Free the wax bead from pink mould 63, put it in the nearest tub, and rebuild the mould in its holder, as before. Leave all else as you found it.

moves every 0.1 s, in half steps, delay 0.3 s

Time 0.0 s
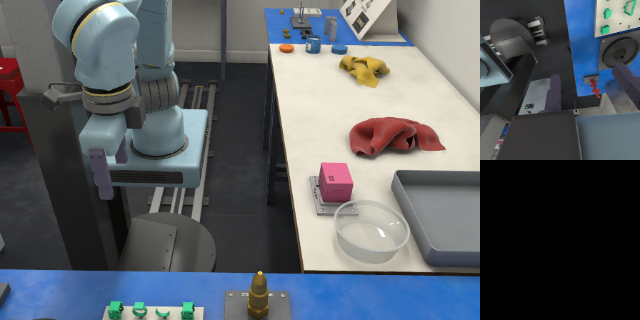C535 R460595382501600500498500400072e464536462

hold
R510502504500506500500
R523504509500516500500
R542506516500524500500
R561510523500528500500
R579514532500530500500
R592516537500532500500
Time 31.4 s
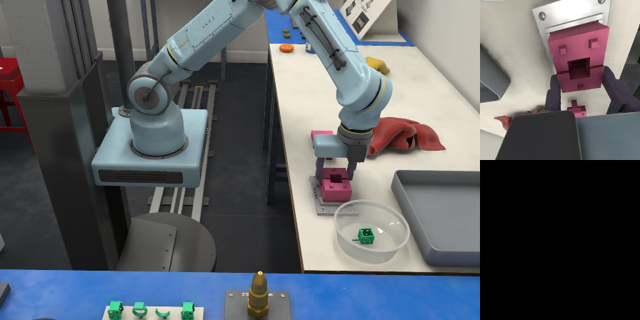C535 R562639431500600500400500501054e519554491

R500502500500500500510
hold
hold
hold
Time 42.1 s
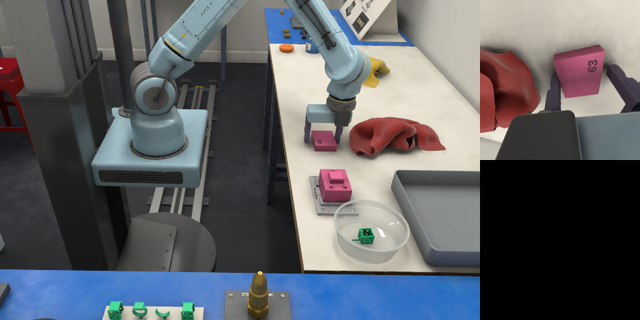C535 R565646478500600500400500501065e513548519

hold
hold
R500500500500500500495
hold
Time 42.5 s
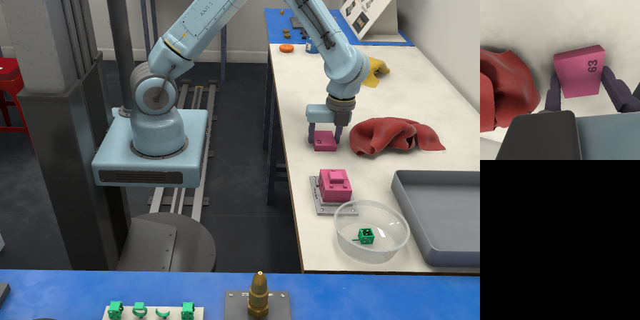C535 R565646478500600499400500501053e513548519

hold
hold
R500490496
R499478490
R497472475e495494492
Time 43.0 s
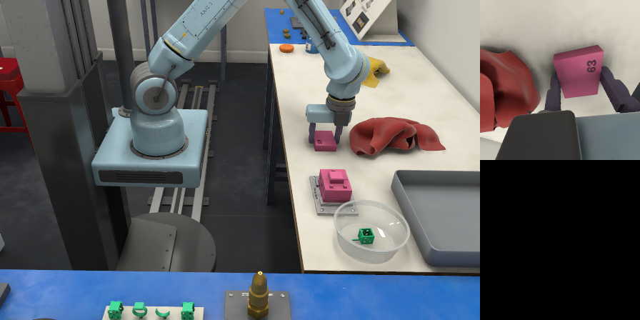C535 R565646478500600499400500501052e513548519

R496472457
R497472440
R494470426
R493470416
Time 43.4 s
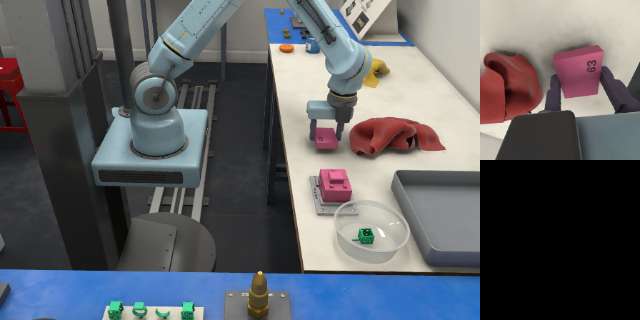C535 R564641472500600499400500501052e512546517

R494468407
R493470404
R491474403
R493480411499498502500
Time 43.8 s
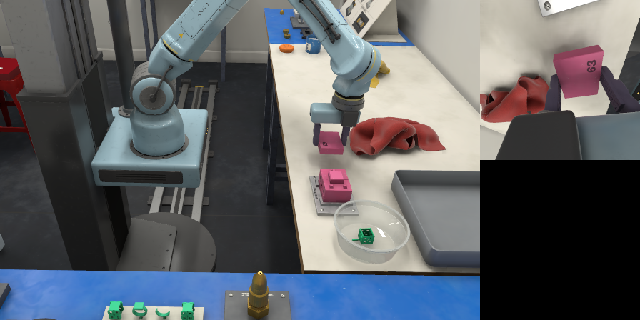C535 R563634454500600499400500501052e513546506

R494486421
R495494436
R496498449
R498506466
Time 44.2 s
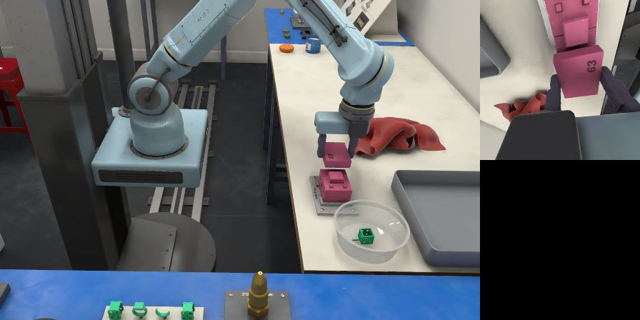C535 R562629434499600499400499500052e515550494

R497510482498500499500
R500506493
hold
hold
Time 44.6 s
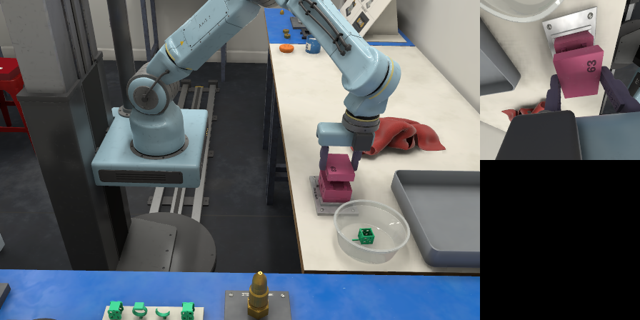C535 R561630426500600499400500501052e517552489

hold
R500502500
R500506500
R500508500
R500510500
R498510499
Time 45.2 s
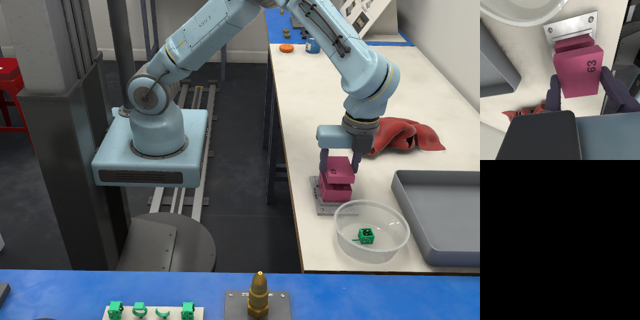C535 R562630426500600498400500501052e517553489

R500510500
R502512501
R500512500
R498508499
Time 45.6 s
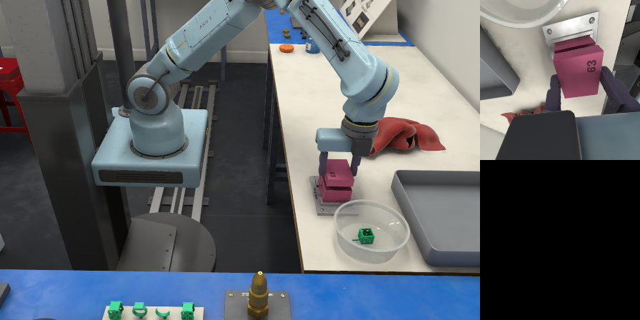C535 R561632426500600498400500501052e518553488

hold
R500502500
hold
hold
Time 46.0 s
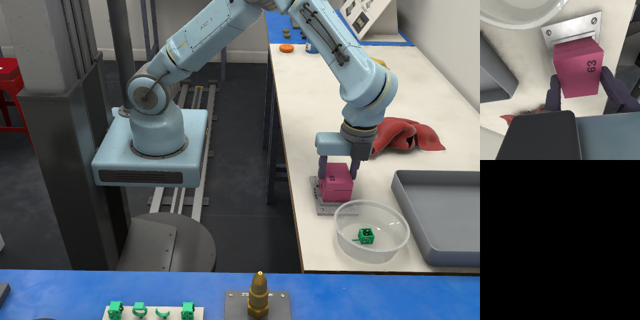C535 R562634426500600499400500501053e518554488

R500502500499500502510
hold
hold
hold
R500494500
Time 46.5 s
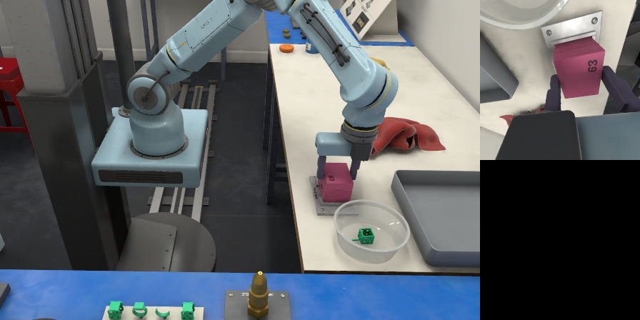C535 R562635426499600499400499501063e518554488

R503484499
R504470500
R502454501
R500444500500500500509
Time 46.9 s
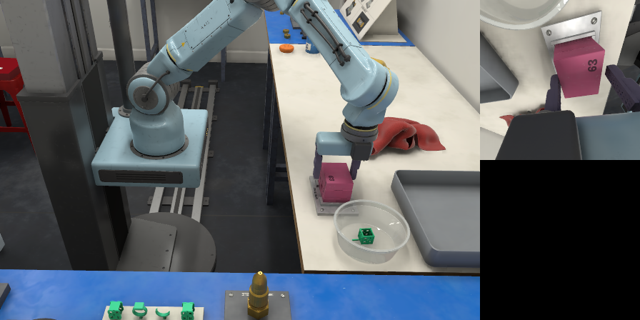C535 R562633426499600498400499501063e518554488

R500440500
R502446501
R500458500
R500476500
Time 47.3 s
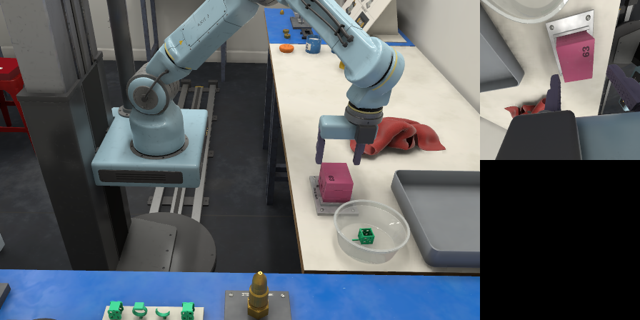C535 R562622426499600498400499501072e514550489

hold
hold
hold
hold
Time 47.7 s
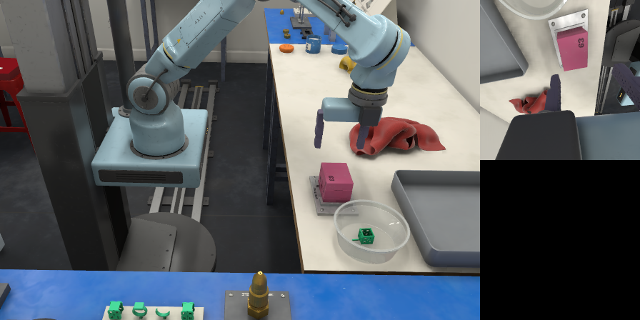C535 R562615426499600498400499501072e513549489

hold
hold
hold
hold
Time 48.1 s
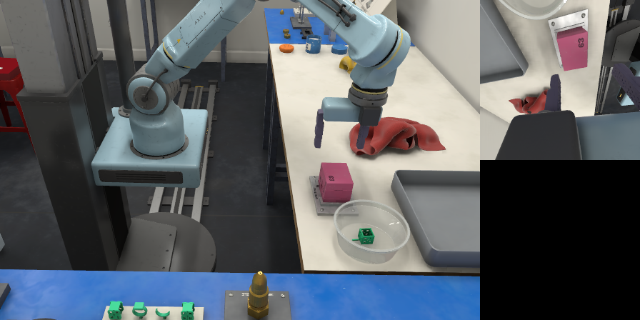C535 R562615426499600498400499501072e513549489

hold
hold
hold
hold
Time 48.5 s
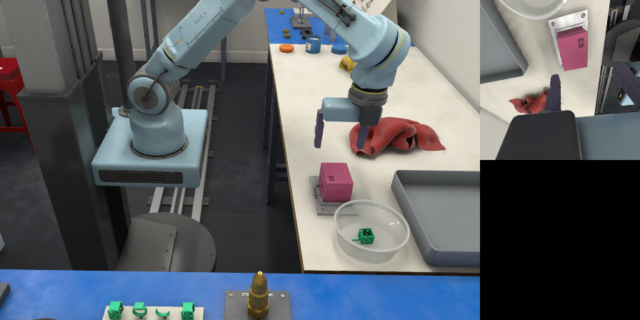C535 R562615426499600498400499501072e513549489

done
